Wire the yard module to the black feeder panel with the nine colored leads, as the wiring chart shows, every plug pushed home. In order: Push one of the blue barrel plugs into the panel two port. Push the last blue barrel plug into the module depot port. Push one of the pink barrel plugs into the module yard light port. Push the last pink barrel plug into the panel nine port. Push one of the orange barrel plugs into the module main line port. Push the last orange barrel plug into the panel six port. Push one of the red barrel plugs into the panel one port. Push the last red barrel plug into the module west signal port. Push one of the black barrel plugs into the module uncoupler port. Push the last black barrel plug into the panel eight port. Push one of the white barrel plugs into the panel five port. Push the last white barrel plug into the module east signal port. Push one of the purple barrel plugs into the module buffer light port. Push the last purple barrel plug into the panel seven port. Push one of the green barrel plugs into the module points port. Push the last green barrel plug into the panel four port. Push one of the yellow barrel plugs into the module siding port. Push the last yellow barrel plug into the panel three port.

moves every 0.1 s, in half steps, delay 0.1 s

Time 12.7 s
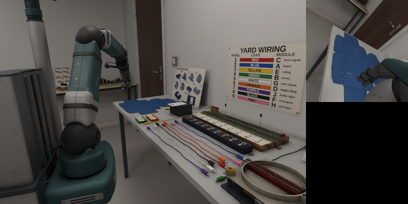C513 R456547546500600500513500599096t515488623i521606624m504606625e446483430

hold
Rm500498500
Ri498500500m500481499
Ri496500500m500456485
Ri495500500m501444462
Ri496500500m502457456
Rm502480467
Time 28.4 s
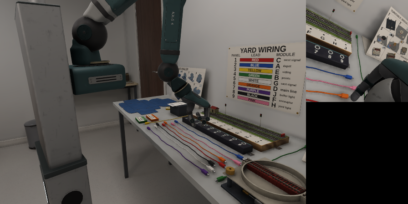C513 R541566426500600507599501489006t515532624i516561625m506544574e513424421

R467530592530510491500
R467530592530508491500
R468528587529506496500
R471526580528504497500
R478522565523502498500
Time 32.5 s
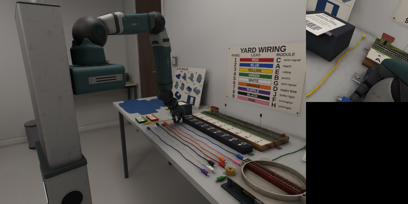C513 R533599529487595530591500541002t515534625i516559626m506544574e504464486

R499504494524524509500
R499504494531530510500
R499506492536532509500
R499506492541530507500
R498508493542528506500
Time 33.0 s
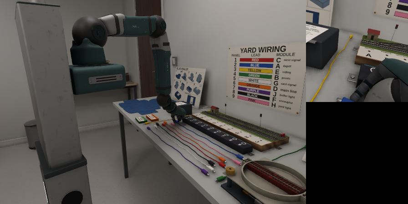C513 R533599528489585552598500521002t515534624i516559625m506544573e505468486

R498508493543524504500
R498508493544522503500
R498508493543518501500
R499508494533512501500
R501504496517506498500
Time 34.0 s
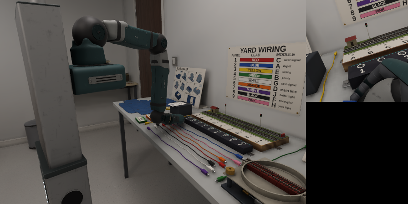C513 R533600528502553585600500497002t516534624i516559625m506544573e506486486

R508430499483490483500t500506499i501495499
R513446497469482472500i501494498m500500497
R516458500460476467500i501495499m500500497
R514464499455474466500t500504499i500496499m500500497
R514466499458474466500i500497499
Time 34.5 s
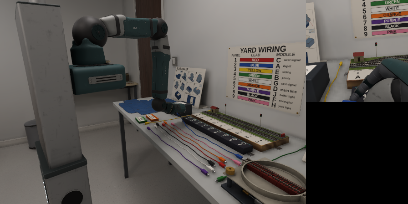C513 R536586527504569573598484510001t515535624i516558625m506544569e507469484

R515468497458474466500
R515474497457472467500t501504499
R515476497458472469500
R517478498458470469500
R517480498458470469500
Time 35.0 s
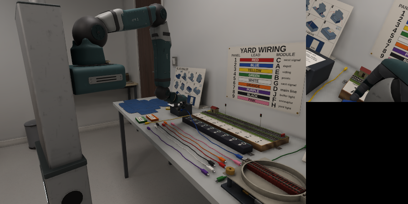C513 R540580525512588547585467540001t515535624i516558625m506544567e506455481

R517484495458468469500
R518488494458468469500
R518492494460468470500
R519494495460468470500
R519498492460466470500
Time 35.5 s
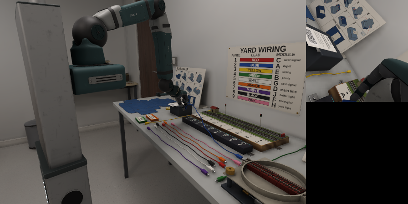C513 R545576522532594515556468576001t515535624i516558625m506544567e504448479

R520500491460466470500
R520500491462466471500
R522502492463466473500
R526512490466472475500
R529524490472478480500
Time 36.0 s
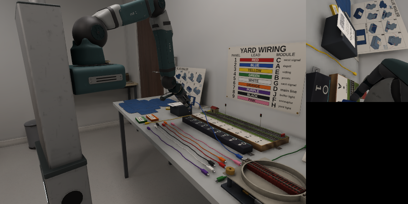C513 R551575520552585498526486596001t516535624i516558625m506544567e505446478

R519540492485488490500
R507546498
R500532500
R498512499500500500500
hold
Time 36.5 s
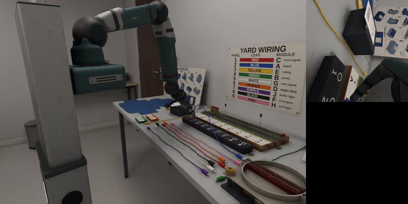C513 R556583518562578492513500599001t516535624i516558625m506544567e508454479

hold
R504504501504500495500
R508510499506500492500
R507514498505500494500
R503512500503500497500
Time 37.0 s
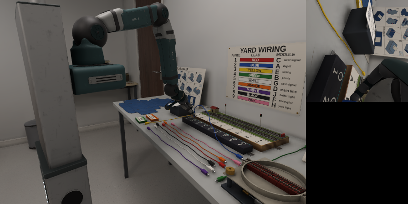C513 R557585518564576494513498599001t516535624i516558625m506544567e508457479

R500510500501500498500
R500510500
R500508500
R500506500
R500504500
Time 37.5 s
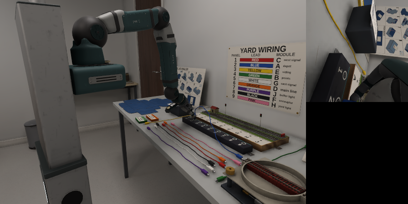C513 R557587518566575495513496599001t515535624i516558625m506544567e509460480

Rt500505499i501495499
Rt500506498
Rt500507498i501494498m500500499
Ri501492498m500501498
Rt501509497i501490496m500500497
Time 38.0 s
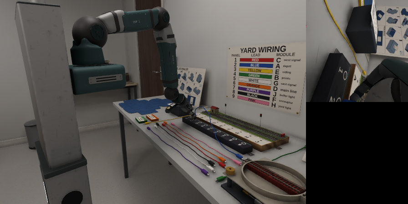C513 R557588518566575495513496599001t515536624i516558626m506544567e509460480

R500504497503502500500t502513496i502486495m500500497
R500506497506504499500m500500498
R498508496508504499500t502514495
R497508497i502486495
R498508499503502500500
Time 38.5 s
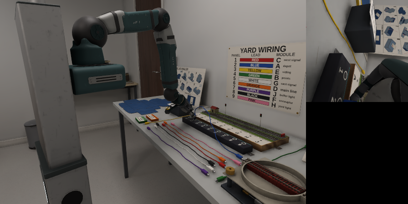C513 R557588518566575496514492599000t514536624i516557625m507545564e509462480

hold
hold
hold
R503506500503502500500t503518493i503481492m500500499
R504506498506504499500t504519493i504480492
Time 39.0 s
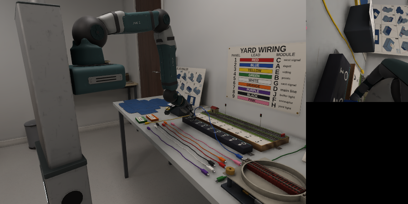C513 R557589518566575497515491598000t514537624i516558625m507545564e509462480

Ri504479491
hold
hold
hold
R499510494510504500500
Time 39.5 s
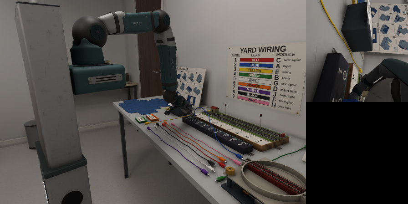C513 R557589518567575498516488598000t515538623i520558626m507545563e510463480

R501514493520508498500
R501516493517508498500
R501516493511506499500t507518493
R499516494510504500500
R499518494510506500500
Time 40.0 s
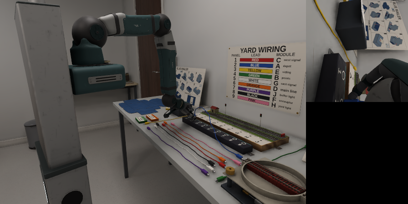C513 R557589518568573504521476595000t512539623i520558626m507545563e511468480

R502516494507504501500
Rt509517494
hold
hold
R501504498t505508498i498488496
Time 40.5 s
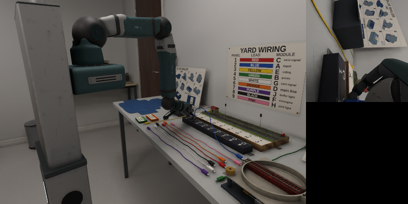C513 R557590517568573506523470593000t513539623i520558626m507545563e511470480

R501498498t499500500i500499500
R497492497t500498500i501502500
R490484497500498500500t500498500i502502500
R471464494500496500500
R453442495500494500500
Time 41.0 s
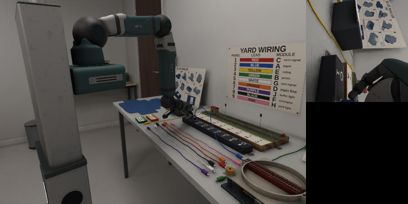C513 R555588517568573506522471593001t513537623i521562626m507545563e511468480

R437424495500492500500t501498500i499501500m500499503
R431414490500492500500t501497500i497501499m500499506
R444412470500496503500t502497501m500500507
R468418448499506507500i497500500m500500506
R506444423497516513500t501498501i497500500m500500506
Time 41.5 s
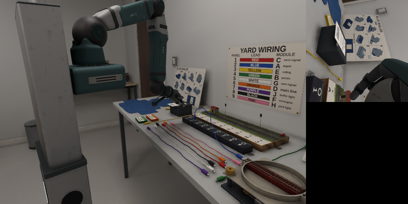C513 R540567512566574509518472594004t514533624i518562625m507544569e504448480

R540474403496526515500t501499500
R556496393497532516500
R560506391497534516500
R560512389497534516500
R560514389497536516500
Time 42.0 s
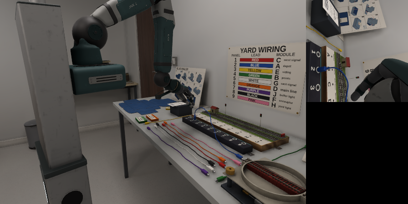C513 R550563487556583492545478587006t515532624i515562625m507544574e509436465

R560514389499536517500
R561514387500536516500
R561514387500536516500
R559514386502536517500
R559512386502536517500
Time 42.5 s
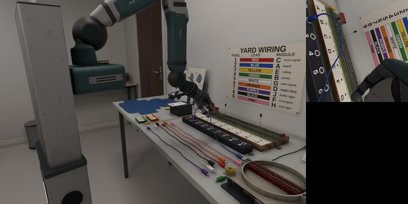C513 R564568458538590478572487568006t515532624i515562625m507544574e517435447

R558516387503534515500
R557528392501532514500
R555544395503530513500
R546562409504526511500
R537574422502522510500
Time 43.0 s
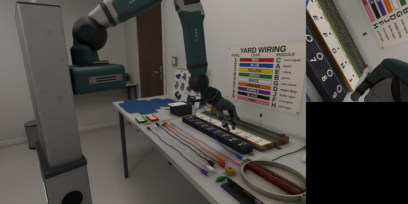C513 R576574434520594473589495546006t515532624i515562625m507544574e523439430

R528566443502514507500
R520550460502510504500
R509528479
R502510491500502500500
hold
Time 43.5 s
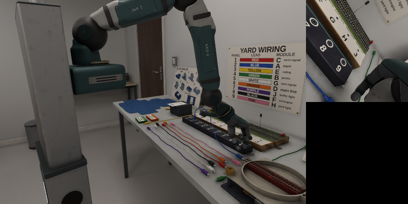C513 R583589420510596473594500534006t515532624i515562625m507544574e529452422

hold
R497522507506506502500
R495544516512512504500
R494550513510510503500
R498540506504506501500
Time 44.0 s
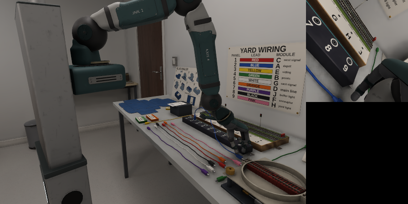C513 R582595422507597477596500529006t515532624i515562625m507544574e530456422

R497522503
R499508502500500500500
hold
hold
R500500503
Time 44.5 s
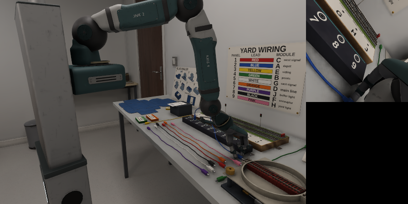C513 R582599422507597478596500527005t515532624i516560625m507544574e531461422

Rt500504500i500497500
Ri500496500
R502502501497496500500t500504500
R500502500490486497500t500501500i500499500
R496502502481474492500
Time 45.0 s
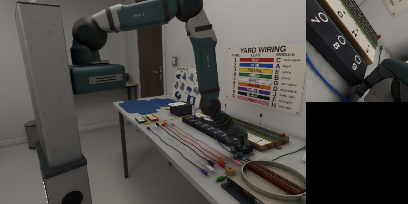C513 R582599423507597477596500529002t515534625i516558626m507544574e531461423

R495504503472466487500m500500499
R495504503467462483500
R493506502465462479500
R492506504465464477500
R492506504465466474500
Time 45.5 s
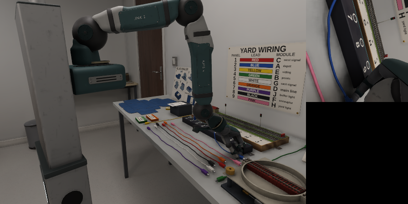C513 R581599423531586458582499557002t515534625i516559626m507544573e532464425

R492508504464468471500
R493508502466474469500
R493508502470478470500
R496504502482488480500
R497502500494496492500t501501499
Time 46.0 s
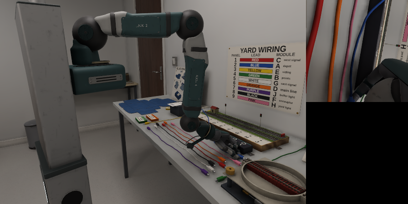C513 R581600423560560448565500576002t515534625i516559626m507544573e533475427

hold
hold
hold
hold
hold
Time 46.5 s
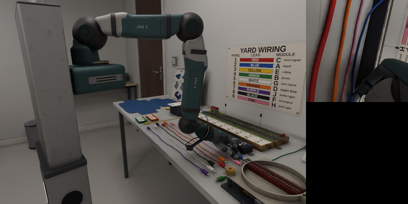C513 R581600423562559447565500576003t515534624i516559626m507544573e533477427

hold
R500464503502500501500t500502500i500498499m500500499
R500428513507502501500t501504499i501495498m500500497
R497416544527506504500t500504499i500496498
R495426579548512508500t500505499m500500497
R496434597558514511500t501506499i501496499m500500497
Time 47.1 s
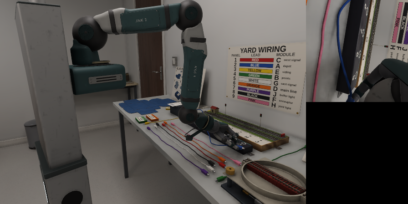C513 R580588427560564452566494575002t515534624i516558625m507544571e532465429

R495440601561516514500t501507498i501495498m500500497
R492444605561516516500t501507498i501493498m500500497
R493448610560516518500t501508498m500500497
R493454613556516520500m500500497
R492462617555516521500m500500497
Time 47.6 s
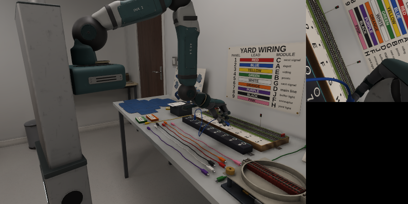C513 R578574455545588485579469553001t515535624i516558625m507544566e525447442

R492470620554514523500i501492498
R493476623551514523500
R490482623547514525500m500501499
R490488623544512525500
R491492625541512526500
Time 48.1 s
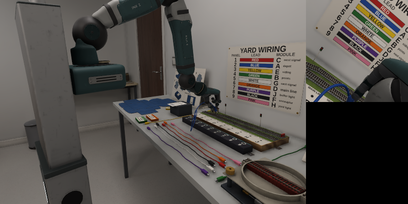C513 R576566487526594523591468526001t515535624i516557625m507544563e517441455

R491496625541512526500
R491498625540514527500
R490502623537514527500
R490506623534514528500
R489520615530512527500
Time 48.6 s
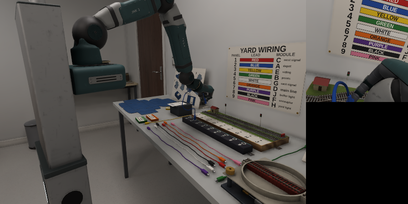C513 R573565520509584553599486506001t515535624i516557625m507545563e512446468

R494554583520508519500
R498588547511504509500
R499590517
R500570503
R501538496
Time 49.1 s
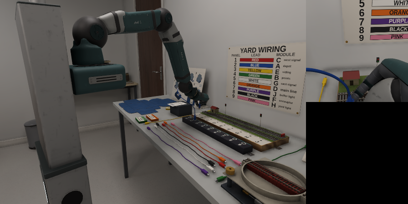C513 R571580540501575566600500498001t515535624i516558625m507545563e512464478

Rt501506498i501494498
Rt501503499i501497499
Rt501502499m500499502
R500500500t501503499i500498499m500499503
Rm500499504
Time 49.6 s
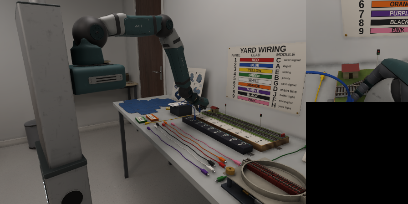C513 R571585539501575566600500498002t515534624i516558625m507545563e513468478

hold
hold
hold
R500504503500498497500
R501506506499496494500
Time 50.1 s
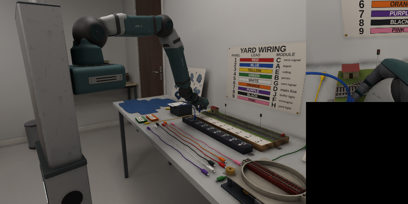C513 R571585540501575566600500498002t515534624i516558625m507544567e513468478

R501508506
R502506504
R502508501
R500508500
R500508497
